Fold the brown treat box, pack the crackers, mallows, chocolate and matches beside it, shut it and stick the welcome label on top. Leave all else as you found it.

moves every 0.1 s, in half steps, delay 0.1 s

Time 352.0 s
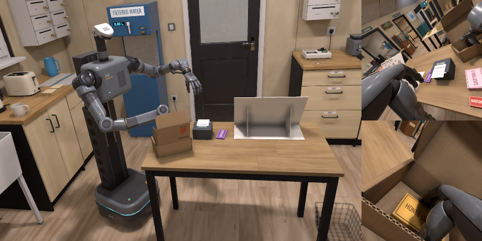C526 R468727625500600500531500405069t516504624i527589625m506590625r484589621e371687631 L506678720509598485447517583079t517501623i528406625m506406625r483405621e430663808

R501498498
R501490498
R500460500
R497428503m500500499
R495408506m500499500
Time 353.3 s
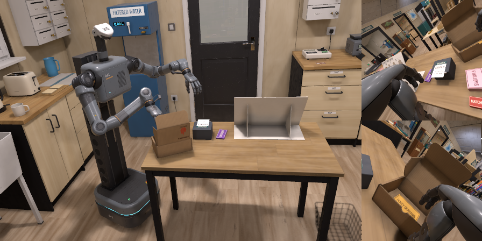C526 R451700640509599487548484414068t517504624i527589625m506589625r484589621e359689625 L505678719509599485446517582079t517501623i528406625m506406625r483405621e430663808

R426514448495474525500e421478447 L470534446503468505500
R433514436495476527500e426468446 L468536445503468505500
R439514433495476527500e426462451 L469536443503468505500
R448510431498472524500 L469536443503466505500
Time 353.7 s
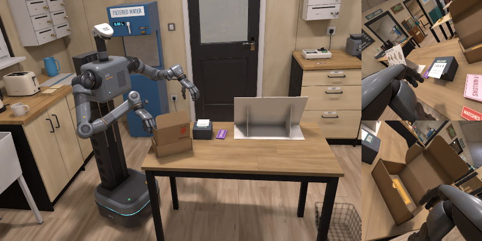C526 R432702631498598481570488429068t517504624i527589625m506589625r484589621e342684613 L499686708508599490427512567079t517501623i528406625m506406625r483405621e433668803

R460504433503470518500 L470536446503466505500
R474498434508468512500 L470534446503466505500
R486494439510466506500 L470534446503466505500
R499490445513466500500 L471536444503466505500
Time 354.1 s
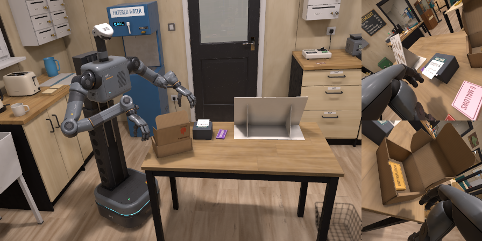C526 R423704616488597481585500447068t517504624i527589625m506589625r484589621e325674605 L492694696505600495412507546079t517501623i528406625m506405625r483405621e438676791

R511486449515468497500 L470536446503468505500
R515484450517468496500 L470536446503468505500
R517486452518468494500 L470536446503468505500
R516486453519470495500 L474528453503472505500
